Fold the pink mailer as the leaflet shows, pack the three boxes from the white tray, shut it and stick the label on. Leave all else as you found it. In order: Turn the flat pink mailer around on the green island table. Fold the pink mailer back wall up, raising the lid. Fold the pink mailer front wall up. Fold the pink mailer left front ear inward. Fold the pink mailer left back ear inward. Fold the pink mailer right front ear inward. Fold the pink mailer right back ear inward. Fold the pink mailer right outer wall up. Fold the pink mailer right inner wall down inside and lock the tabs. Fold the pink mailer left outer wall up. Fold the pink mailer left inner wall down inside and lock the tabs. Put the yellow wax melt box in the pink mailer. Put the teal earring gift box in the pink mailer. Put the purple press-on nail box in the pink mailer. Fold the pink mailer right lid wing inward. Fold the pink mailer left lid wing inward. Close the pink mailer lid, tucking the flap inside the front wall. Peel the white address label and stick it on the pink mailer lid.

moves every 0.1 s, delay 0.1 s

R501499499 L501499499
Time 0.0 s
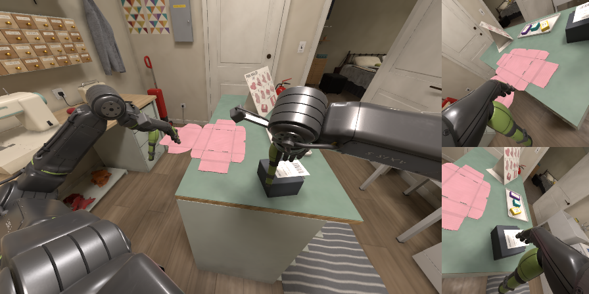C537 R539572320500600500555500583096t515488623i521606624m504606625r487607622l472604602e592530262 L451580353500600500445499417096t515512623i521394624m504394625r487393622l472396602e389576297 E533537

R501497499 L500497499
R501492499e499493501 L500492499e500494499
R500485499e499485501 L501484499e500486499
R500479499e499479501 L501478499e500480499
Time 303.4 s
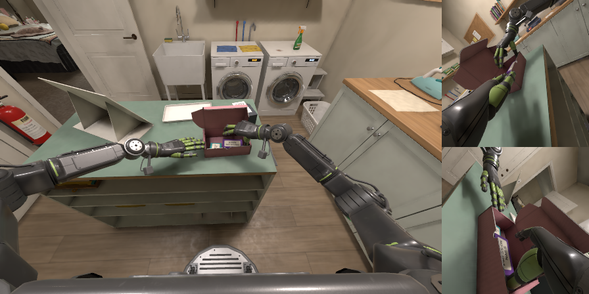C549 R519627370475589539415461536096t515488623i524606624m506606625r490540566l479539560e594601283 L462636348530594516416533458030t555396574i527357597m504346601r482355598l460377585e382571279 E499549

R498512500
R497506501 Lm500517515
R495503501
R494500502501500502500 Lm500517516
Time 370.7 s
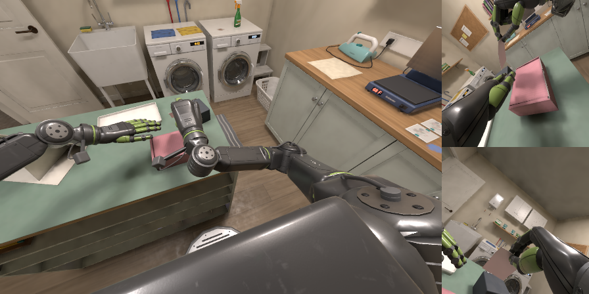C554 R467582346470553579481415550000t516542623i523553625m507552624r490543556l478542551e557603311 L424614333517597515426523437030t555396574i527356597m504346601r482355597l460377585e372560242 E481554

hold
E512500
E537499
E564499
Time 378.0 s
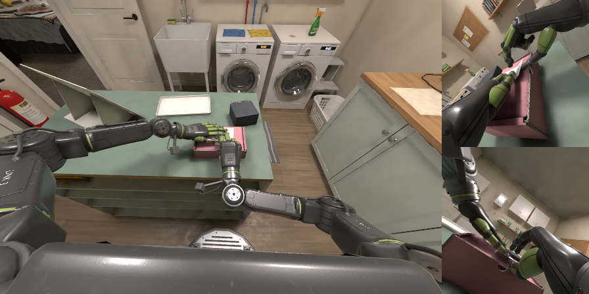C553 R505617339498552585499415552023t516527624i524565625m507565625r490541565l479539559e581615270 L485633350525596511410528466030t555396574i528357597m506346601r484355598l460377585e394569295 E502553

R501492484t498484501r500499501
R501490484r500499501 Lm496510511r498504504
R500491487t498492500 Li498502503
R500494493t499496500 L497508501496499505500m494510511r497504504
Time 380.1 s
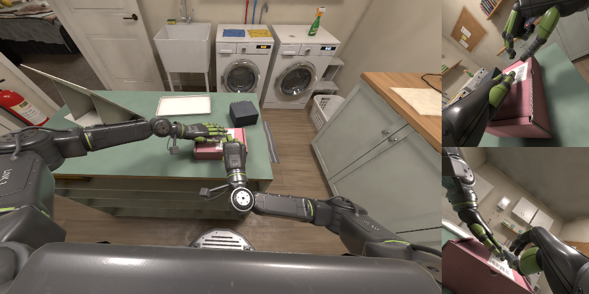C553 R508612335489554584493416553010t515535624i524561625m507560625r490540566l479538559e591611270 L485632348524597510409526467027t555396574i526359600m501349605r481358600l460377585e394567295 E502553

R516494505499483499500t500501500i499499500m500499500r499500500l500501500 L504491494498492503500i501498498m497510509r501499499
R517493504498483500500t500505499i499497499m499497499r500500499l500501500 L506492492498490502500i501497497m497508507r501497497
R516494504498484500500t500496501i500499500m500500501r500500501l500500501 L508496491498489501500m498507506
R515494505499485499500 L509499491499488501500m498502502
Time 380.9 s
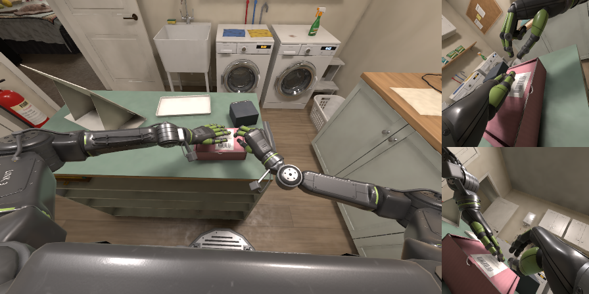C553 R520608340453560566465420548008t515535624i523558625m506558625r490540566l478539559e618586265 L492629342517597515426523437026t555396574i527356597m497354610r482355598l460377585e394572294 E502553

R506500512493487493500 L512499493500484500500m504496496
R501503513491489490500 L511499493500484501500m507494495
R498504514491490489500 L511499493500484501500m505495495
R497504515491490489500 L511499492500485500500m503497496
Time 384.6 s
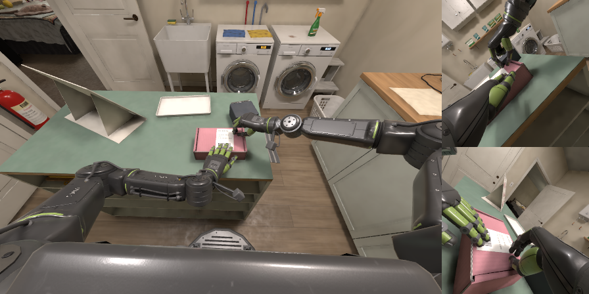C553 R520619356462589525425455549004t516540622i523558625m506558625r490540566l478539559e609558291 L502633316509597525470526408030t555396574i527358598m505346601r482356598l460377585e414599292 E502553

Rt494465504 Li500501501
Li500501501m501509509r501503502
hold
Rt494466504 Lm501510510
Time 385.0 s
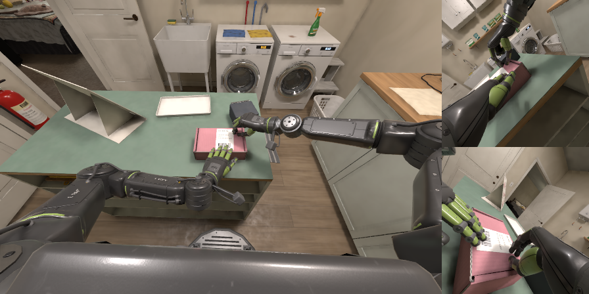C553 R520619356462589525425455549004t516539622i523558625m506558625r490540566l478539559e609557290 L502633315508597524470526408030t555396574i527357597m504346601r483356598l460377585e414600292 E502553

Rt494457502i500509500m500509500 L500504496r500502502
R503511497t495442497i500519500m500520500 L500500496r500501502
R503505497t496437495i500524500m500524500 L500495497
R505496496i500518500m500518500 L499486498i501501501r500501502e502492507
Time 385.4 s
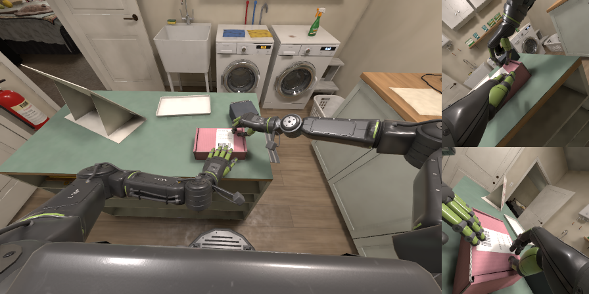C553 R520617356462589525425455549033t516527625i523575625m506575625r490540566l478539559e609556290 L502632314508597523469524408028t555396574i527358598m505349604r483357599l460377585e414599292 E502553

R508489493t498449493 L496478499498500501500i500499500r500499499e500488509
R515482489t499463492 L487473502i500499499m499502502
R521476485t502487495 L477475505m499494494r500498498
R530468481t501512502e526486469 L467480513i500500499m499492492
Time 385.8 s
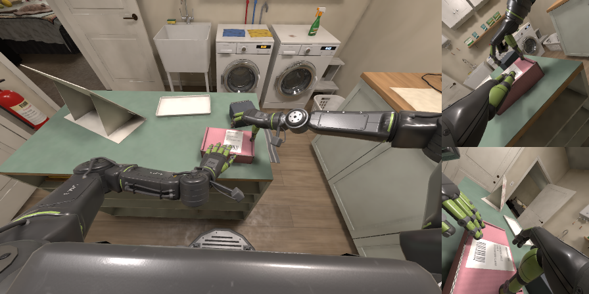C553 R524611352463590524425456549089t514480619i523584625m506584625r490540566l478539559e613547285 L497623314507597522469523408025t555396574i527357598m505355610r483356598l460377585e409593293 E502553

R535467477t501525505e529491462 L460485520
R536469476t500525505 L453486523
R534472479t500517502 L450484524m500499499
R526481483 L448484520m500499499
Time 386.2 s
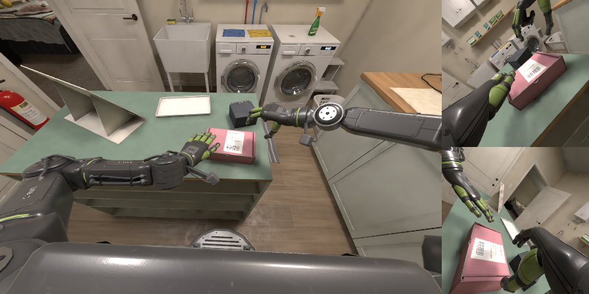C553 R541598342463590524425456549063t515506624i523584625m506584625r490540566l478539559e625545267 L476617325507597521469522408029t555396574i527357597m504347603r483355597l460377585e388581284 E502553

R517486489 L450482515
R508492495 L460485508
L474490504
L488495501
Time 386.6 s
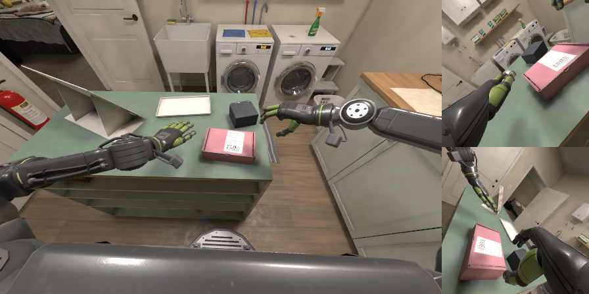C553 R546594340463590524425456549060t515509624i523584625m506584625r490540566l478539559e628545262 L460611330507597521469522408030t555396574i527357597m504347602r483355597l460377585e375569271 E502553

L496498500
hold
hold
R500499498
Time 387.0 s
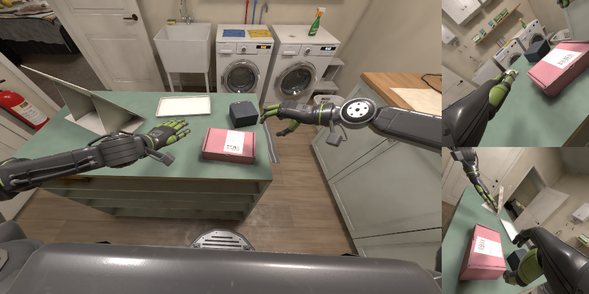C553 R545594340463590524425456549060t515509624i523584625m506584625r490540566l478539559e628545262 L458611330507597521469522408030t555396574i527357597m504347602r483355597l460377585e375568270 E502553

hold
hold
hold
hold
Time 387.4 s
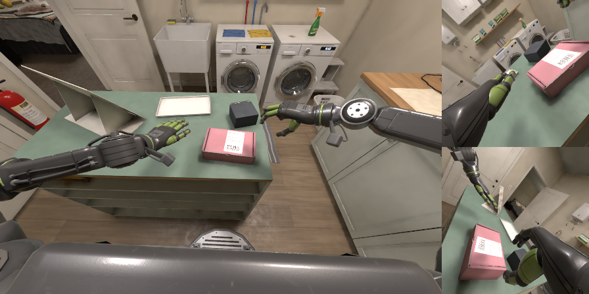C553 R546594340463590524425456549060t515509624i523584625m506584625r490540566l478539559e628545262 L459611330507597521469522408030t555396574i527357597m504347602r483355597l460377585e375568270 E502553

L500499499
hold
hold
hold
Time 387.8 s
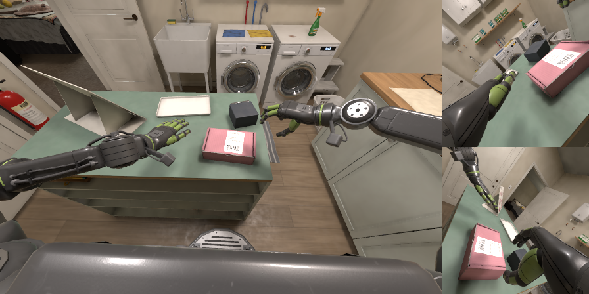C553 R546594340463590524425456549060t515509624i523584625m506584625r490540566l478539559e628545262 L459611330507597521469522408030t555396574i527357597m504347602r483355597l460377585e375568270 E502553

hold
hold
hold
hold
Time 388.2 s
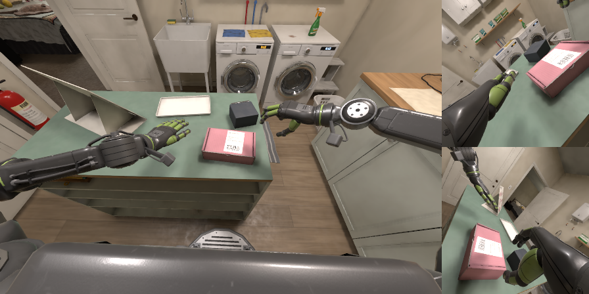C553 R546594340463590524425456549060t515509624i523584625m506584625r490540566l478539559e628545262 L459611330507597521469522408030t555396574i527357597m504347602r483355597l460377585e375568270 E502553

done
